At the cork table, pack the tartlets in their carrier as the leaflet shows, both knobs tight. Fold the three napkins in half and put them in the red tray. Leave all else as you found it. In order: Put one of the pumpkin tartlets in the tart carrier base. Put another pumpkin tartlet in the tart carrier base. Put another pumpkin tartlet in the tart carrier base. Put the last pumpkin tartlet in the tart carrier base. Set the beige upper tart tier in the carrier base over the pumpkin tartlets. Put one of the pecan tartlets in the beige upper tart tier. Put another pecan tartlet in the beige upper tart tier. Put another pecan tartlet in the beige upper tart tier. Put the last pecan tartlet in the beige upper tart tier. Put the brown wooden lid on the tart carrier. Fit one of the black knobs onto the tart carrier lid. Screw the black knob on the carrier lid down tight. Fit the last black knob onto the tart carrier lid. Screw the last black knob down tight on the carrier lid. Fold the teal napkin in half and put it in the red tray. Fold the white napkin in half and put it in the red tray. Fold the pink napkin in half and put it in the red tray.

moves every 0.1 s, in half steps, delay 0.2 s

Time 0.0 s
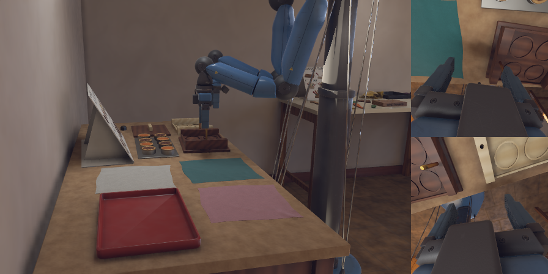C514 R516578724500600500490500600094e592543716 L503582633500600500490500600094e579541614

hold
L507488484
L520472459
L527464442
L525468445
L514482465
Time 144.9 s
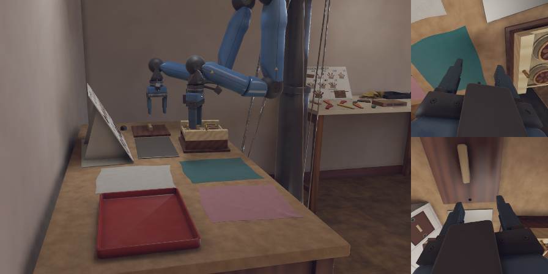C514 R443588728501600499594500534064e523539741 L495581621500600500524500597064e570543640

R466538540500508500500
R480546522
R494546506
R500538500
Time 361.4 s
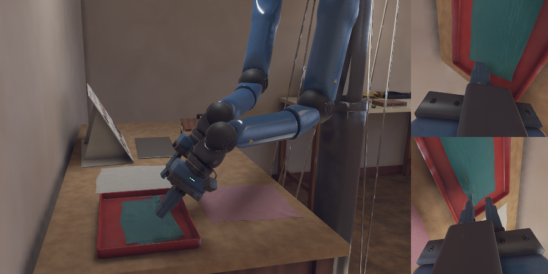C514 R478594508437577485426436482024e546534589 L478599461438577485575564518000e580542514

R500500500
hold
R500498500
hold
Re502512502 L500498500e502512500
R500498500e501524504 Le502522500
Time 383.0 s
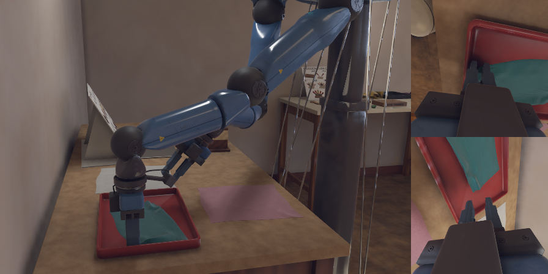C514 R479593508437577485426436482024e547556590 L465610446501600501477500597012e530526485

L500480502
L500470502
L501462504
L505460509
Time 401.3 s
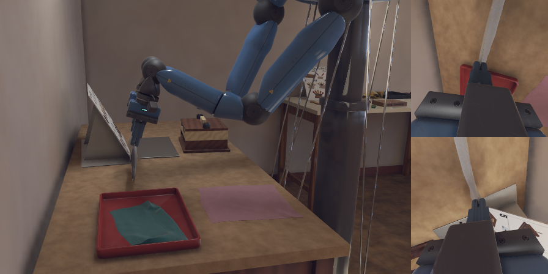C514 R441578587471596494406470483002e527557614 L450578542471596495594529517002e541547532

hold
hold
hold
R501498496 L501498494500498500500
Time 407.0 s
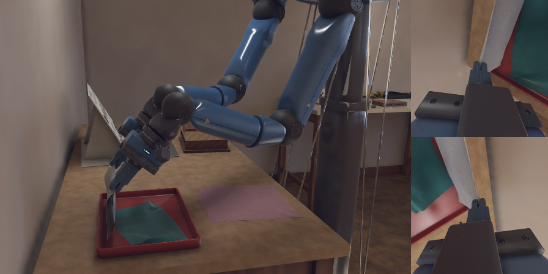C514 R443582499437577485425436483002e526538574 L454581455438577485575564518002e558555503

R517512507 L518512505
R518512505 L518512503
R518512505 L518512503
R518512505 L518512503
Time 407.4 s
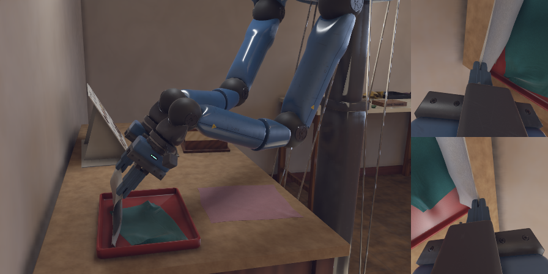C514 R447585500437577485425436483002e528541575 L457585456438577485575564518002e562557504

R518512505 L518512503
R518512505 L518512505
R517514507 L518512505
R516512504 L516512502
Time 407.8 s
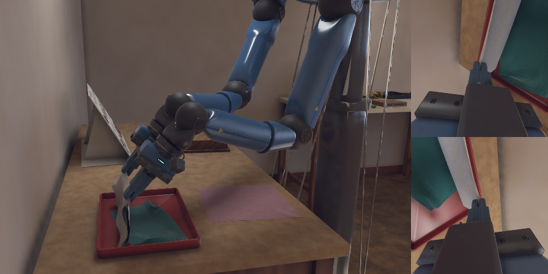C514 R451587501437577485425436483002e531544577 L461587457437577485575564518002e565558506

R516514504 L516514502
R516514504 L516514502
R516514504 L516514502
R516514504 L516514502
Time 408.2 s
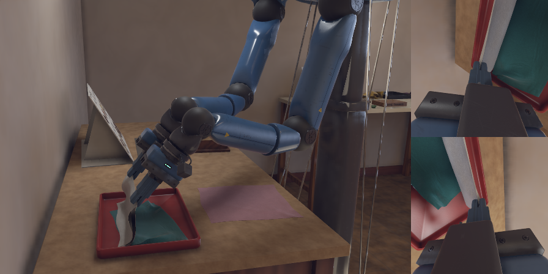C514 R454590502437577485425436483002e533546579 L465590458438577485575564518002e569560508

R516514504 L516514504
R516514504 L516514504
R516514504 L518514505
R516514504 L516514502
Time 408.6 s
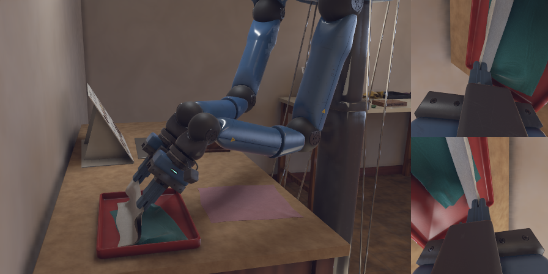C514 R458593502437577485425436483002e535547580 L468593458437577485575564518002e572561509

R518514505 L516514502
R518516505 L516516502
R516514504 L516514502
R516514504 L516514502
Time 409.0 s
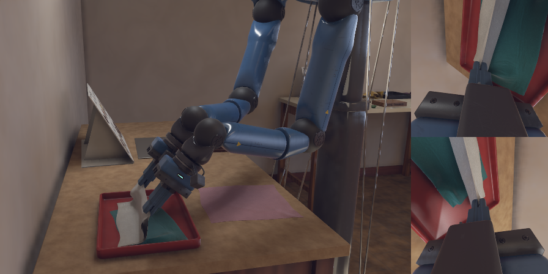C514 R461597503437577485425436483002e537549582 L472597459437577485575564518002e575562511

R515514506 L516514504
R515514506 L516514504
R516514504 L516514502
R516514504 L518514503
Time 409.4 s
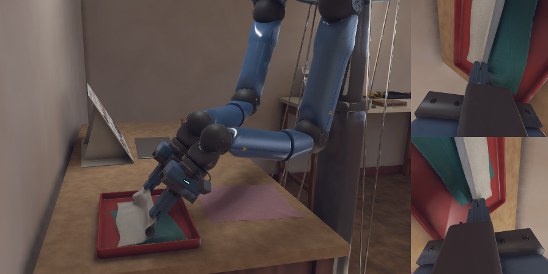C514 R465600504437577485425436483002e539551583 L475600460438577485575564518002e578563513

R516514504 L516514502
R516514504 L516514502
R514514504 L516514504
R514514504 L514512504
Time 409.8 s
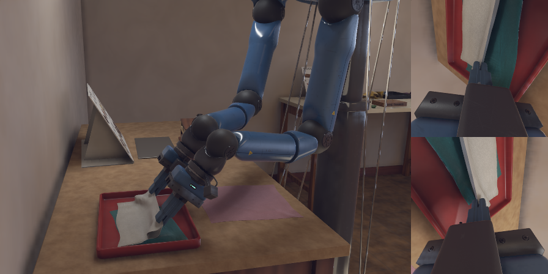C514 R468604505437577485425436483002e541552585 L479603461437577485575564518002e581563515

R514512504 L512510502
R510508503 L510510501
R508506503 L508508501
R506504503 L506504501
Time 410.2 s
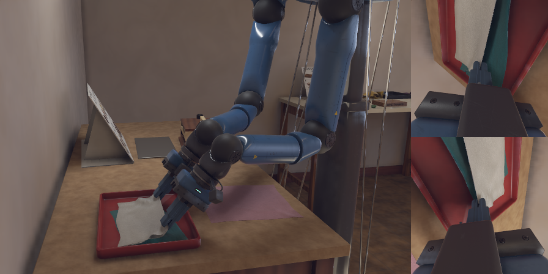C514 R471607506437577485425436483002e543553586 L482606462437577485575564518002e584564516

R502502500
R500500500 L502500498
hold
L500500500
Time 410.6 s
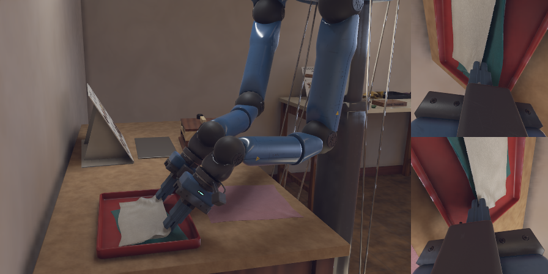C514 R473608506437577485425436483002e543553587 L483607462437577485575564518002e585564517

R500500502500500500520 L500500500500500500520
R502500502 L502498500
R506498503 L506498501
R508498503 L506498501
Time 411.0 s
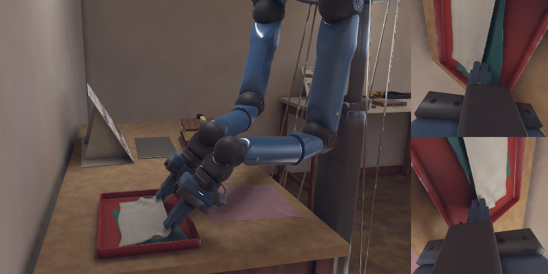C514 R473608506437577485425436483002e543553587 L483608462438577485575564518002e585564517

R506496501500498500500 L506498503
R506496501 L506498503
R506498501 L506498503
R504500501 L504498503
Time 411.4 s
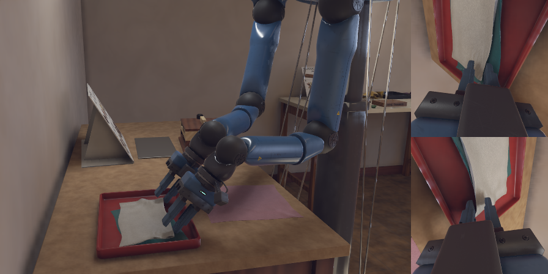C514 R474607507438577485425436482022e544554587 L484607462438577485575564518022e586564517

hold
hold
R504498501 L504498501
R506494501502502500500 L506496501
R508492503 L508492501
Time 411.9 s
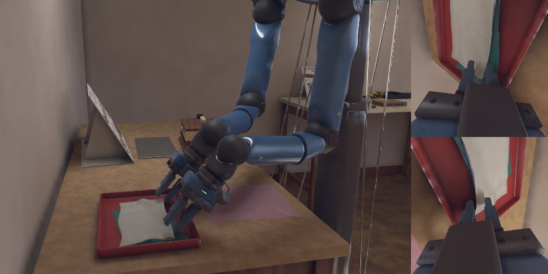C514 R474607507438577485426436482022e545554588 L485607463437577485575564518022e587564518

R512488504 L510490503
R514486504 L514486504
R516484504 L516484504
R518482503 L518482503
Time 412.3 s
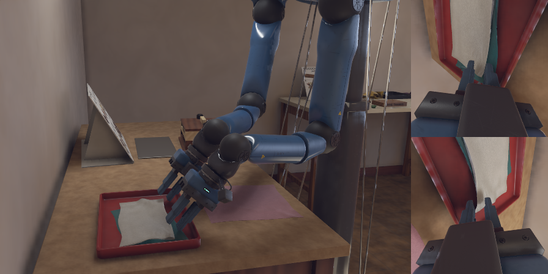C514 R476606507437577486425436482022e545555588 L487606463437577485575564518022e588564519

R518482503 L518482503
R516480504 L516478502
R514478504 L516478504
R512478502 L514480504
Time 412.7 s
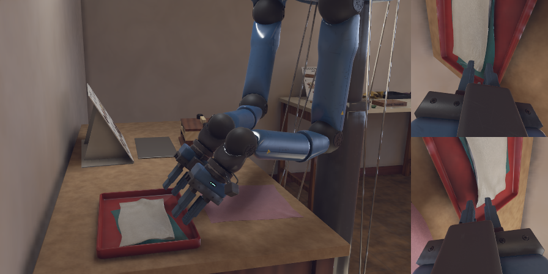C514 R480602508437577486425436482022e547556590 L490602464437577485575564518022e590565520

R512480502 L512480504
R510482503 L508482503
R508486503 L508486501
R506490501 L506488501
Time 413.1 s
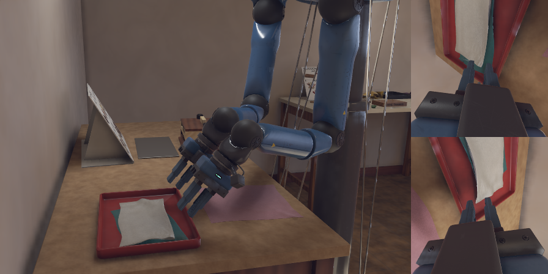C514 R482598508437577486425436482022e549557591 L493598464438577485575564518022e592565522

R504492501 L504492501
hold
hold
hold
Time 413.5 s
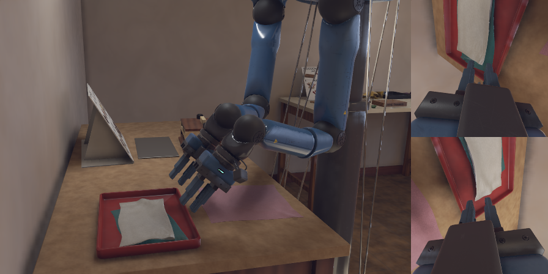C514 R484595509437577486425436482022e549557592 L495595465437577485575564518022e593565522

R511500506501500494516 L509500507501500496516
R522502513502500488500 L520502515501500490500
R535504521502502484500 L533504523502502484500
R544506529503502480500 L542506528505502479500
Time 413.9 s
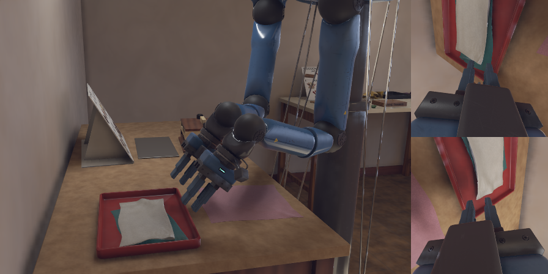C514 R486595510440579486424438482024e549557592 L496595466439578486576562518022e593565522

R554506534504502474500 L550506534506502475500
R561508539506504471500 L557506539506504471500
R563506540507504469500 L561508541507504469500
R565508542507502467500 L561508541507502469500
